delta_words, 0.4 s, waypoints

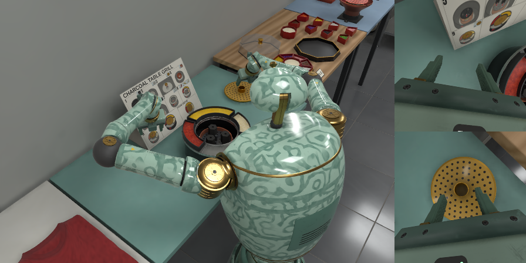R 246 1050 1553, -16 87 46, 94 0 34, 60. L -189 974 1093, -9 93 37, 96 -1 28, 72. Base. Camera 1130, 0 67 74, 100 0 0

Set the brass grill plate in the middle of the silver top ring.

R right 0 L left 44 down 11 near 32 tipaway 1 ccw 17 B500500500
